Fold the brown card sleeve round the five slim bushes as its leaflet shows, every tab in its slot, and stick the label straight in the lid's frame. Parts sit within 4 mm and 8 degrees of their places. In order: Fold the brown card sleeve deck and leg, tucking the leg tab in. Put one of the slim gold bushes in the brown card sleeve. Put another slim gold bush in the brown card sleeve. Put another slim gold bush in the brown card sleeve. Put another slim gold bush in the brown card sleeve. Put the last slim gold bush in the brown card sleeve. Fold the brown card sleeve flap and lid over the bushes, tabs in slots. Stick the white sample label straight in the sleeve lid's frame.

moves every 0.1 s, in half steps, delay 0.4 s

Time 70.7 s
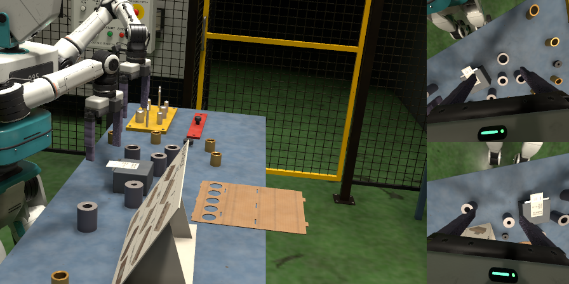C520 R435666648500600500539500592128e387615594 L446658726500600500539500592128e417578794

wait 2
L502498504500498500500
L504496508498496499500
L508496513498494499500
L509494519498492499500e487500515
L513490524497490498500e479500519
L515490528495488497500e478506524
L514490532495486497500e478510528
L515488535494484498500e475512532
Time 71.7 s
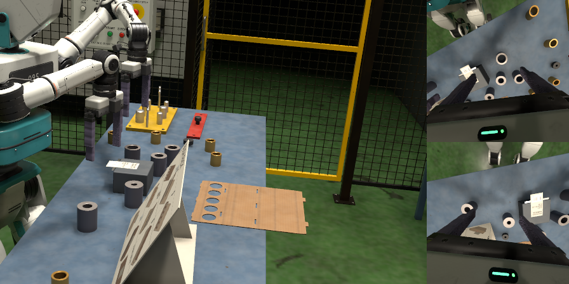C520 R435666648500600500539500592128e387615593 L448657728500600499535501594128e416579796

L515490538494484498500e474516533
L514492539492482497500e470520535
L513492541491482499500e469524537
L511494540490482500500e471528538
L510498539487482501500e472534539
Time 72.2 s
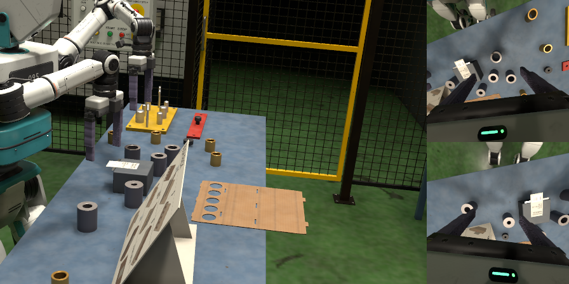C520 R435666648500600500539500592128e387615593 L451654737503600494523506597128e410581803

L506504536486482502500e474540538
L503508531485484504500e478546536
L503510524485486504500e483550532
L503514517484488506500
L500518510484490506500
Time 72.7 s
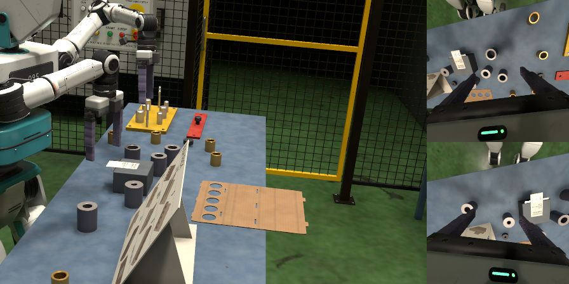C520 R435665648500600500539500592128e387615593 L455653747505598483506517598128e402589814

L497520500483494507500e500560522
L497520490484498509500e510566517
L497522481484500509500e519564508
L495524472486502510500e521562505
L495520465487506508500e531558497
